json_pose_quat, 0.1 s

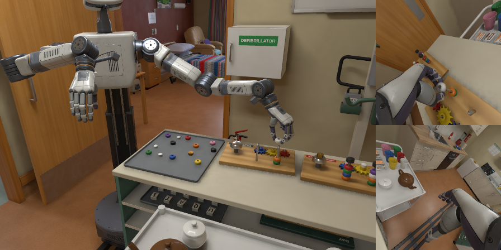R 626 20 329, 0 0 -100, 100 0 0, 96, tips 15 -12 123, 21 106 124, 4 106 125, -13 107 122, -28 104 102. L 560 734 141, 0 -2 -100, -76 -65 1, 21, tips 15 -28 124, 24 -65 125, 6 -63 124, -10 -42 56, -22 -42 51. Base. Camera 1532 250 640, -92 10 -39, 12 99 -2
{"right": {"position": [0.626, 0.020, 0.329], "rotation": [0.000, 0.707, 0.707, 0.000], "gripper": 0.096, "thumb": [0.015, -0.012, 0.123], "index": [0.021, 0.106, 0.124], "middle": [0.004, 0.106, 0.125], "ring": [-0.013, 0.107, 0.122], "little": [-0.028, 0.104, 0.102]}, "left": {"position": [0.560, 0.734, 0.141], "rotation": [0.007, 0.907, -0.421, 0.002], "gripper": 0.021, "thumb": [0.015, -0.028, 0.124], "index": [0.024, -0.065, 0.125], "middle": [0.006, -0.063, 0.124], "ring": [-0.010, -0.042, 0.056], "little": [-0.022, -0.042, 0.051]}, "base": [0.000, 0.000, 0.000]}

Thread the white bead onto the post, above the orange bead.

{"right": {"position": [0.625, 0.021, 0.329]}, "left": {"position": [0.562, 0.734, 0.130], "rotation": [0.001, 0.906, -0.423, 0.001], "gripper": 0.006, "thumb": [0.017, -0.037, 0.122], "index": [0.023, -0.060, 0.124], "middle": [0.006, -0.060, 0.124], "ring": [-0.010, -0.043, 0.056], "little": [-0.021, -0.041, 0.052]}}
